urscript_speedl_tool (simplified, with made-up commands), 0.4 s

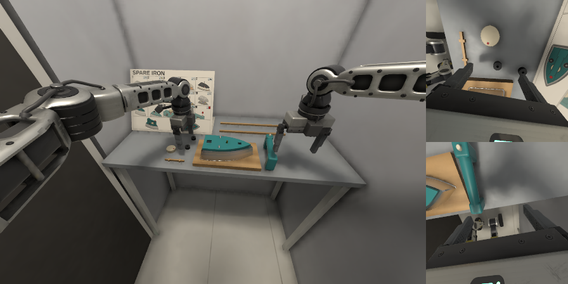R 265 299 351, 0 100 0, 100 0 -6, 110. L -114 357 483, 0 100 0, 26 0 97, 100. Base. Camera 412, 0 61 79, 100 0 0

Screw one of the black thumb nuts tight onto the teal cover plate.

right: speedl(in_tool([0.000, 0.000, 0.000, 0.00, 0.00, 0.00]), a=5)
right: rq_move(1)
left: speedl(in_tool([0.003, 0.002, 0.026, 0.00, 0.00, 0.00]), a=5)
left: rq_move(23)
set_base([0.000, 0.000, 0.000])
